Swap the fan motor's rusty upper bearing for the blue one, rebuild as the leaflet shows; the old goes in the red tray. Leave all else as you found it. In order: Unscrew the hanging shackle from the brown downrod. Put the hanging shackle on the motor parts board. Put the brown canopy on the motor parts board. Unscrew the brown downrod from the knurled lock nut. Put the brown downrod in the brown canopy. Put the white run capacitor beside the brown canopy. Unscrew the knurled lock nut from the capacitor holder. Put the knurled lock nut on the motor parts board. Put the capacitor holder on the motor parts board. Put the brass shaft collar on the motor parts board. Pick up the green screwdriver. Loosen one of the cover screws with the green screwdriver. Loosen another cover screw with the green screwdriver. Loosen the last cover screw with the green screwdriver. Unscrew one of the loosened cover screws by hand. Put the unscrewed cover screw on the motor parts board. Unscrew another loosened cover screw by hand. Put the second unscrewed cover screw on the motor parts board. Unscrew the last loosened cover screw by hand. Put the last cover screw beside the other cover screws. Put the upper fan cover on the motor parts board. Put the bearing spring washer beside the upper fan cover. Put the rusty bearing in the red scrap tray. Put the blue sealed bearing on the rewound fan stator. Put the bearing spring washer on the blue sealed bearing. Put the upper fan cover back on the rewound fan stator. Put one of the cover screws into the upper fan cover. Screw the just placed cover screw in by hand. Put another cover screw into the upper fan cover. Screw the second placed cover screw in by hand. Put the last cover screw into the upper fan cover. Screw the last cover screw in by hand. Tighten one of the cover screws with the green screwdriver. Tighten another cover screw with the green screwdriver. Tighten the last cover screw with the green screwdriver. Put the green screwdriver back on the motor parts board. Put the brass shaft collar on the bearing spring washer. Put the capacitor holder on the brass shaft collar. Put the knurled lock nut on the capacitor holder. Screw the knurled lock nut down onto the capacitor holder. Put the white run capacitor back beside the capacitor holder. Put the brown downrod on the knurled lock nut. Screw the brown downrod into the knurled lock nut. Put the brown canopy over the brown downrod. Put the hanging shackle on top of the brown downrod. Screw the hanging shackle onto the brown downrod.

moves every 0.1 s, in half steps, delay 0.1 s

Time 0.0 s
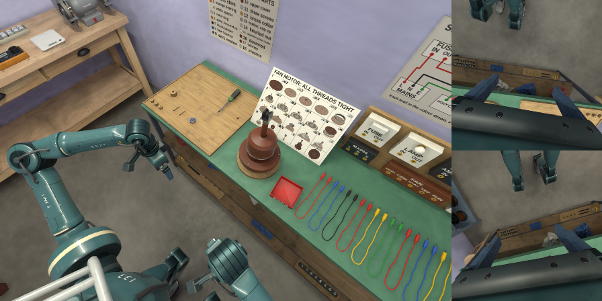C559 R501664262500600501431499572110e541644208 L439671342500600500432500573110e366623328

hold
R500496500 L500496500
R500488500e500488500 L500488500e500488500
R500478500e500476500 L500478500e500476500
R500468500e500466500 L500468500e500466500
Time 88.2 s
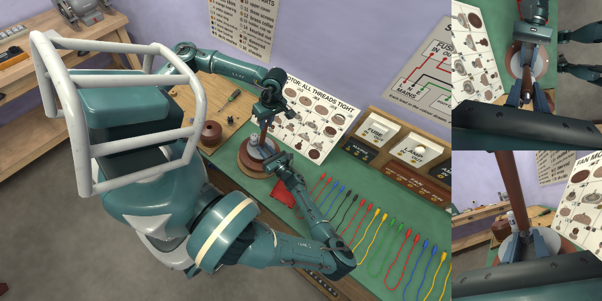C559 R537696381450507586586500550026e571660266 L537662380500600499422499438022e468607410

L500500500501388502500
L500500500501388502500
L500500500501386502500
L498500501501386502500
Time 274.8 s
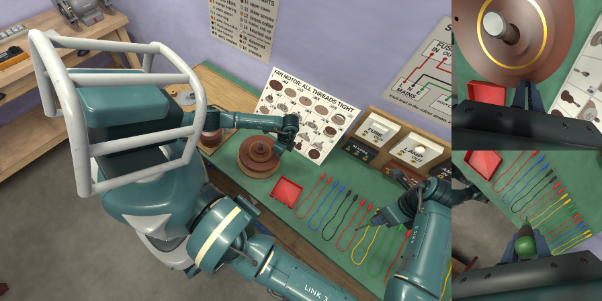C559 R614664292500600501594499534029e568619233 L558709375499600499562501579007e483653383

hold
hold
L499500503500548500509
L499500503500594500500
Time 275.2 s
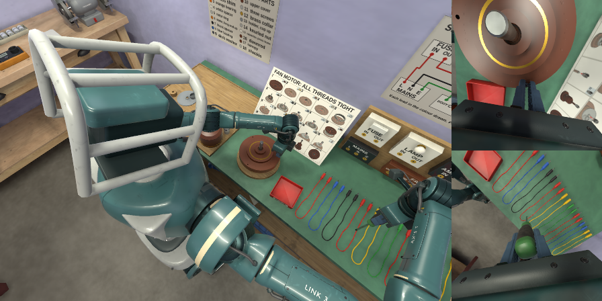C559 R614664292500600501594499534029e568619233 L558709376499600499571501571012e483653383

L501500502500612500500
L502500499500612500500
L499498498500612500500
L500498500500612500500e497498504
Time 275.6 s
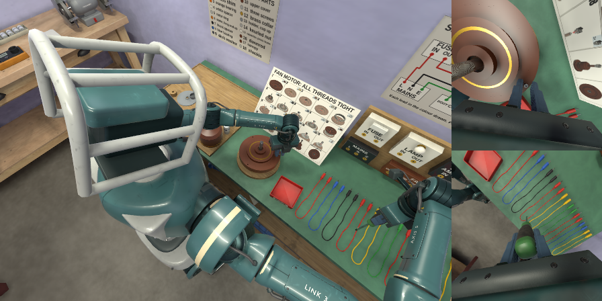C559 R614664292500600501594500534029e568619233 L558709376499600500599501485016e484651384

L500500500499614498500
L501502497500614500500
L500500500500612500500
L500498500500612500500
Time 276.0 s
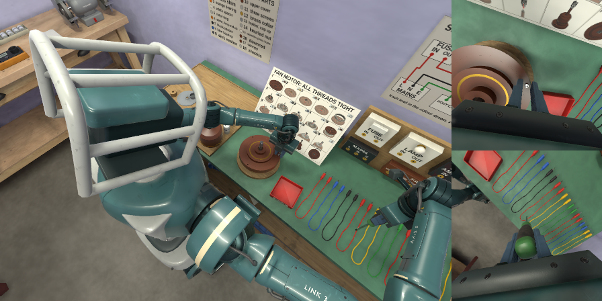C559 R614664292500600501594500534029e568619233 L558709376499600500563500422016e484650385

L499500503500612500500
L500500500500614500500
L500500500500614500500
L500500500500614500500
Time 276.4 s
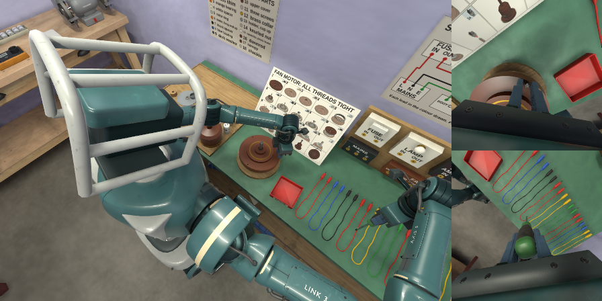C559 R614664292500600501594499534029e568619233 L558709376499600500475500403016e484648386

L500500500498612501500
L500500500498612501500
L500500500500612500500
L500500500500612500500
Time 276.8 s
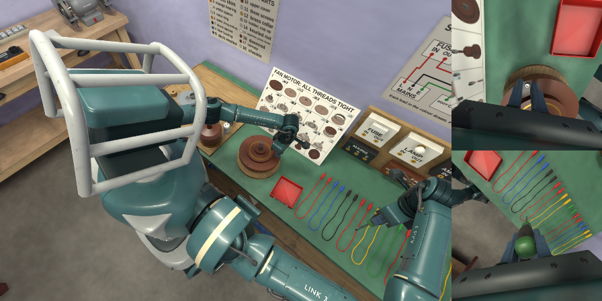C559 R614664292500600501594500534029e568619233 L558709376499600500416499445016e484646387

L500500500500612500500
L500500500500612500500e498502501
L501500502500612500500
L500500500498612501500
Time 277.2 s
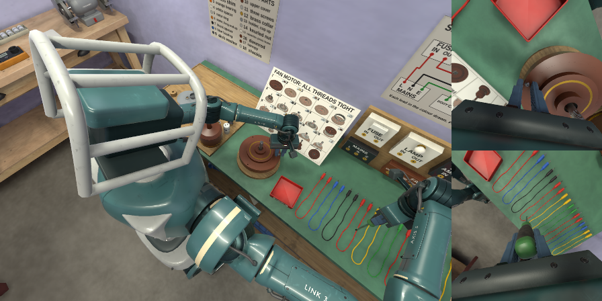C559 R614664292500600501594500534029e568619233 L558709376499600500403499525016e484645387

L500500500498612501500
L500500500500612500500
L500498500500612500500
L500500500500598500490
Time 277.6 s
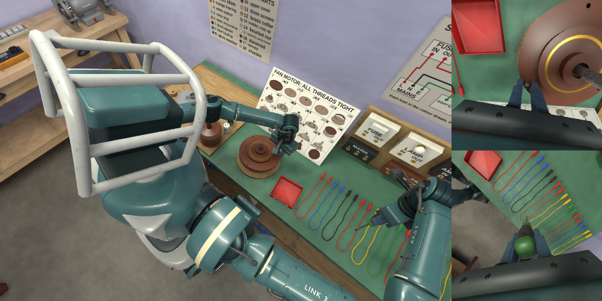C559 R614664292500600501594500534029e568619233 L558709376499600500454500589016e485644387

L500500500500520500500
L500500500500436500500
L498500501500394500500
L498500501500386500500
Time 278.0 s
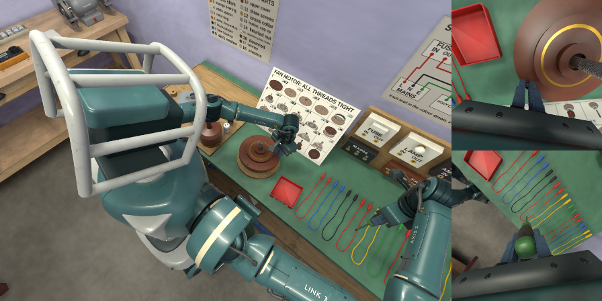C559 R614664292500600501594500534029e568619233 L558709376499600499434500575008e485644387

L500500500500386500497
L500500500500388500500e498510496
L500500500500388500500
L500500500500388500500
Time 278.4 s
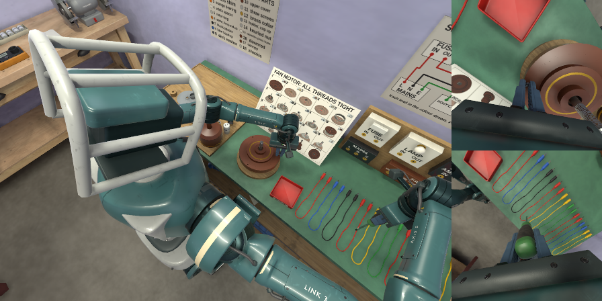C559 R614664292500600501594499534029e568619233 L558709376499600499400499500008e484645387

L502500499500388500500
L502500499500388500500
L502500499500388500500
L503500501502388499500
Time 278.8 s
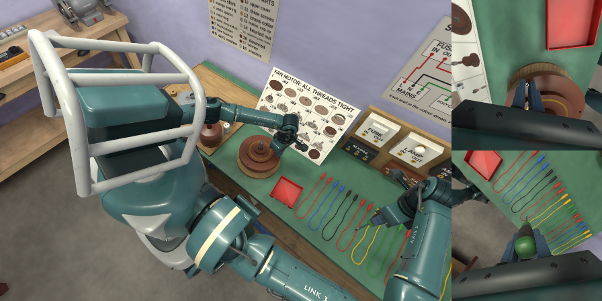C559 R614664292500600501594499534029e568619233 L557709376499600499441499419008e484646387

L503500501502388499500
L503500501502390499500e497512495
L503500501500388500500
L503500501501386497500
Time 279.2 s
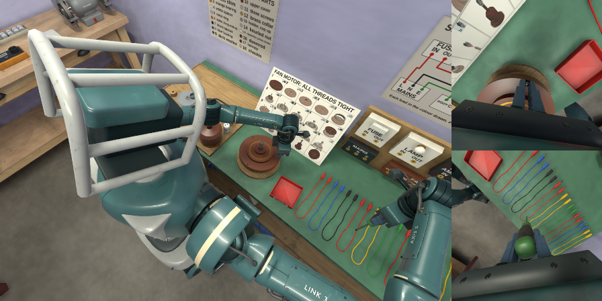C559 R614664292500600501594499534029e568619233 L557709376498600499509499400008e484648386

L504500503502386499500
L504500503502388499500
L504500503502390499500
L504500503502388499500
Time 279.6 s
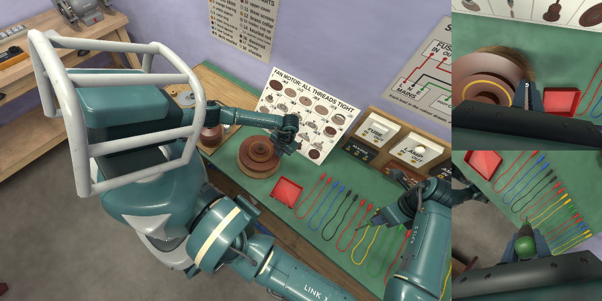C559 R614664292500600501594499534029e568619233 L557709375499600499586501448008e484650385

L502500504502386499500
L502500504502388499500
L502500504502388499500
L502500504502386499500e498514492
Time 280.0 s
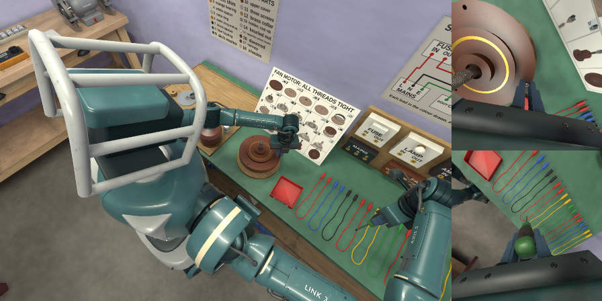C559 R614664292500600501594499534029e568619233 L558709375499600499596501529008e484651384

L502500504500388500500
L500500504500404500509
L500500504502480499500
L499500503502562499500
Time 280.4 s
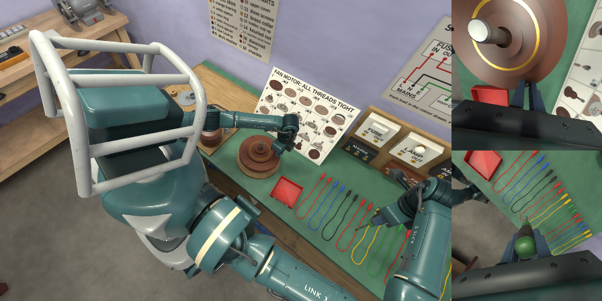C559 R614664292500600501594500534029e568619233 L558709376499600499573501568017e483653383

L500500500500604500500
L501500497500612500500
L501498497500614500500
L500498500500614500500
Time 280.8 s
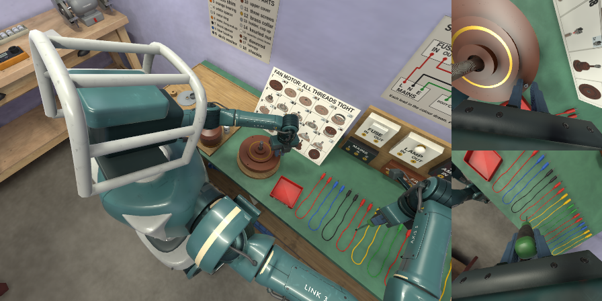C559 R614664292500600501594499534029e568619233 L558709376499600500600501495017e484651385

L500500500500612500500
L500500500500612500500
L500500500500614500500
L500500500500612500500e500498500
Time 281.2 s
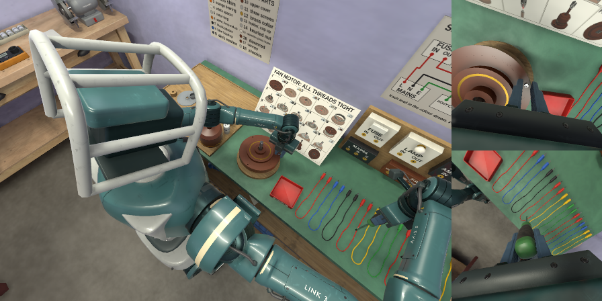C559 R614664292500600501594500534029e568619233 L558709376499600500564500423017e484649386

L500500500500614500500
L500500500498612501500
L501500502500614500500
L500500500500612500500
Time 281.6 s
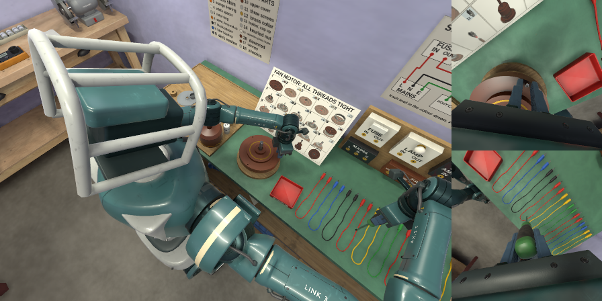C559 R614664292500600501594500534029e568618233 L558709376499600499485499401017e484647386

L498500501500612500500
L500500500500612500500
L500500500500612500500
L500500500500614500500
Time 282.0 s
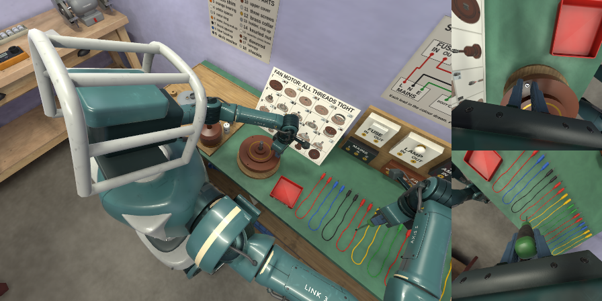C559 R614664292500600501594500534029e568618233 L558709376499600500411499454017e484646387

L500500500498612501500
L500500500498612501500
L500500500500614500500
L500500500500610500500e498500501
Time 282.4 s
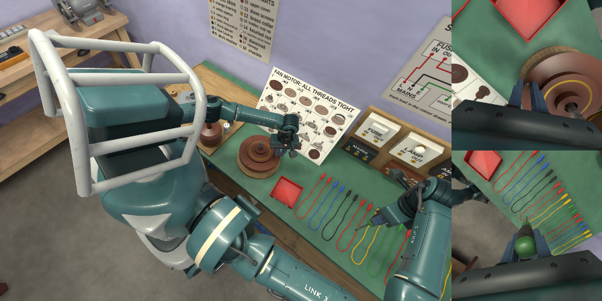C559 R614664292500600501594500534029e568618233 L558709376499600500406500535017e485644387

L500500500500610500500
L500500500500612500500
L500498500500614500500
L498500501500606500500
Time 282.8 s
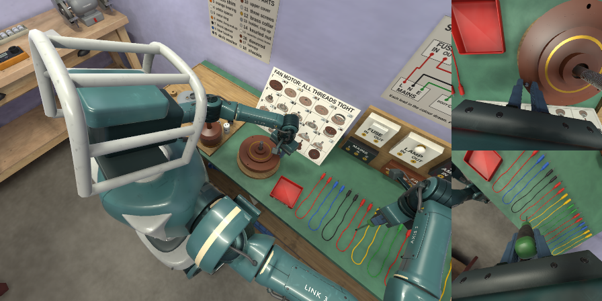C559 R614664292500600501594500534029e568619233 L558709376499600500454500589017e485644387

L500500500500566500500
hold
hold
hold
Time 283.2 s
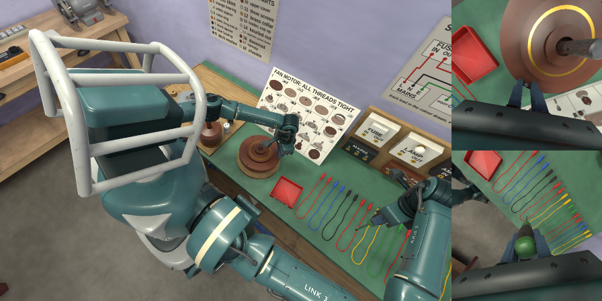C559 R614664292500600501594499534029e568619233 L558709376499600500481500598017e485643388

L500500500500454500490
L500500500500408500500
L500500500500390500500
L498500501500388500497
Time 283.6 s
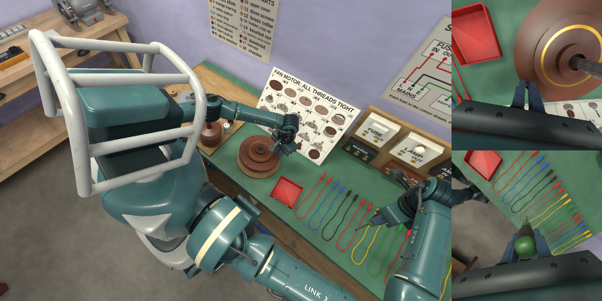C559 R614664292500600501594499534029e568619233 L558709376499600500434500575008e485643387

L500500500500386500500e496512497
L500500500500386500500
L500500500500388500500
L500500500500388500500
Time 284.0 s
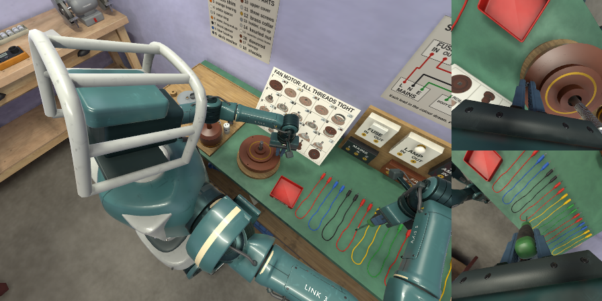C559 R614664292500600501594499534029e568619233 L558709376499600500400499501008e484645387

L502500499500388500500
L502500499500388500500
L502500499500388500500
L503500501502388499500
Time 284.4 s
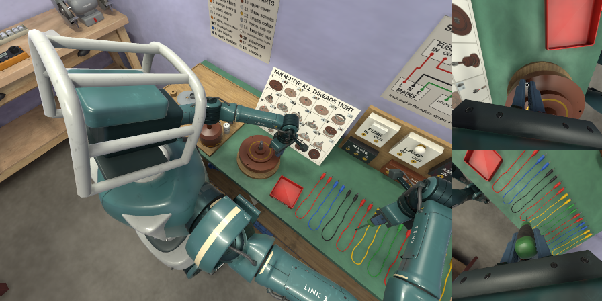C559 R614664292500600501594499534029e568619233 L557709376498600499440498420008e484646387

L503500501502386499500
L503500501501386497500
L503500501501386497500
L503500501500388500500e499512494
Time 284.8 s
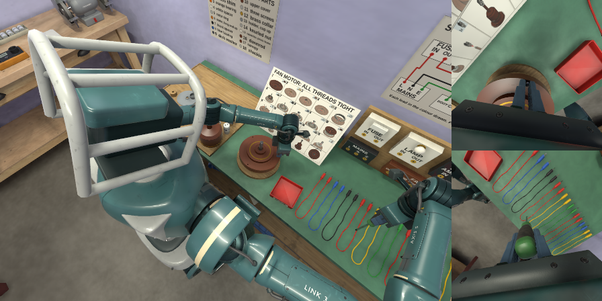C559 R614664292500600501594499534029e568619233 L557709376499600499509499400008e484648387

L504500503500388500500
L504500503502388499500
L504500503502386499500
L504500503502388499500
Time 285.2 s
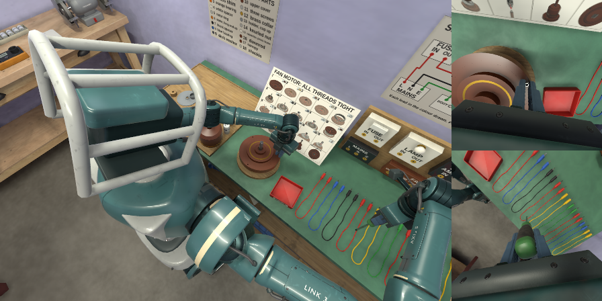C559 R614664292500600501594499534029e568619233 L557709375499600499580500441008e484650385

L502500504502388499500
L502500504502388499500
L502500504502386499500
L502500504502388499500
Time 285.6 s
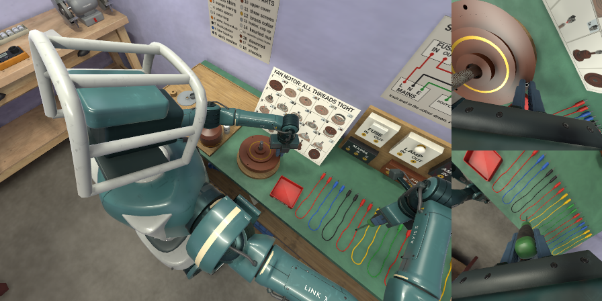C559 R614664292500600501594499534029e568619233 L558709375499600499596501530008e484651385

L502500504500388500500e499514489
L500500504500404500509
L500500504502480499500
L501500502502562499500
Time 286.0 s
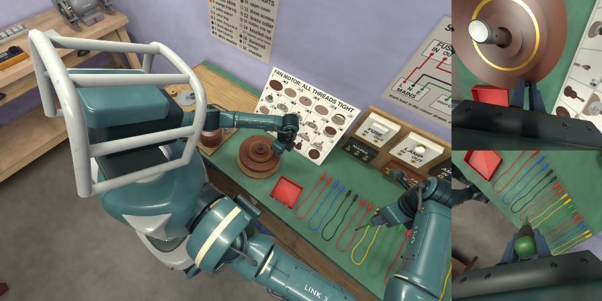C559 R614664292500600501594499534029e568619233 L558709376499600499578501562017e483653383

L502500499500606500500
L499500498500612500500
L499500498500612500500
L500500500500612500500
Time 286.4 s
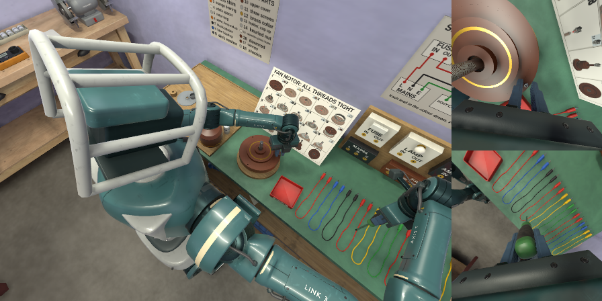C559 R614664292500600501594500534029e568619233 L558709376499600499600501495017e483651385

L500500500500612500500
L500500500500612500500
L500500500500614500500
L500500500500614500500
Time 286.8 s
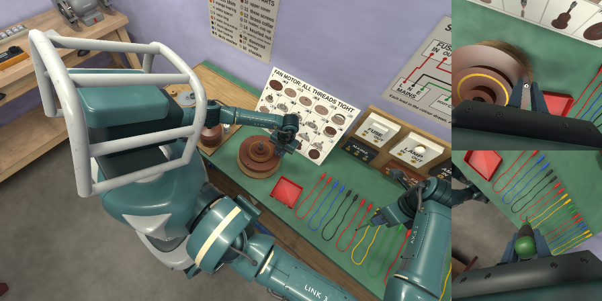C559 R614664292500600501594500534029e568619233 L558709376499600499563500422017e484649386

L501500502500612500500
L499500503500610500500e499498503
L498500501500610500500
L499500498500612500500
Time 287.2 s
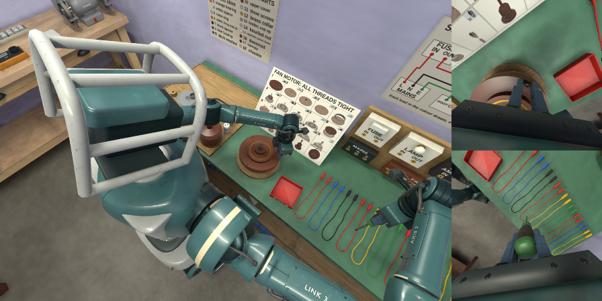C559 R614664292500600501594500534029e568619233 L558709376499600500485499401017e484648386

L500500500500612500500
L500500500500612500500
L500500500500614500500
L500498500498612501500
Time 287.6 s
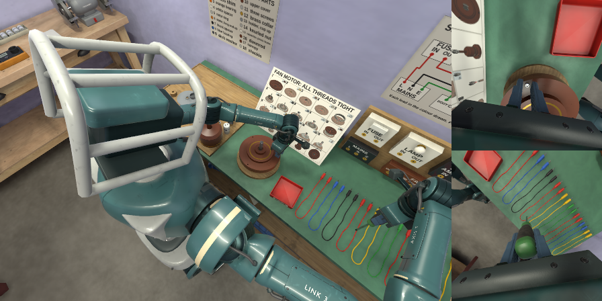C559 R614664292500600501594500534029e568619233 L558709376499600500411499454017e484646387

L500500500498614501500
L500500500500612500500
L500500500500612500500
L500500500500612500500
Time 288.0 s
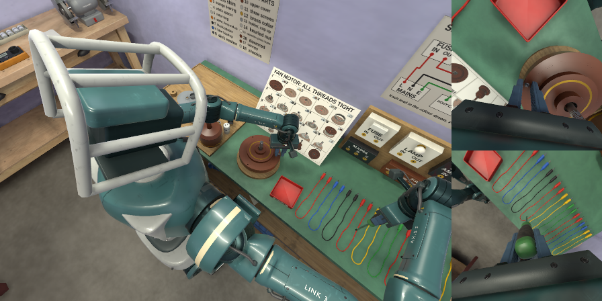C559 R614664292500600501594499534029e568619233 L558709376499600499406499535017e485644387

L500500500500612500500e502500499
L500500500500612500500
L500500500500612500500
L500500500500598500490
